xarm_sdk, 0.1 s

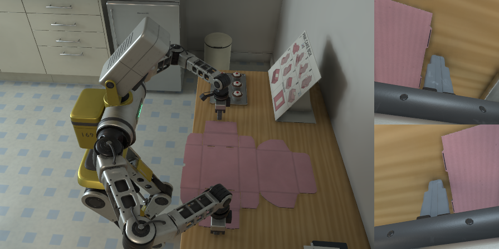R 416 -297 14, 0 0 -100, -1 100 0, 0. L 413 313 14, 0 0 -100, -1 100 0, 0. Base. Camera 377 -956 1140, -7 73 -68, 100 9 -1
right.set_servo_cartesian([415.6, -297.2, 13.6, -180.0, 0.1, -179.7])
right.set_gripper_position(0)
left.set_servo_cartesian([413.0, 312.8, 13.7, 180.0, 0.3, -179.6])
left.set_gripper_position(0)
base.move(0.0, 0.0, 0.0)

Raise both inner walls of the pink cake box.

right.set_servo_cartesian([412.4, -287.4, 10.9, -180.0, 0.1, -179.6])
left.set_servo_cartesian([409.4, 300.0, 11.0, 180.0, 0.2, -179.6])
base.move(-0.1, 0.0, 0.0)
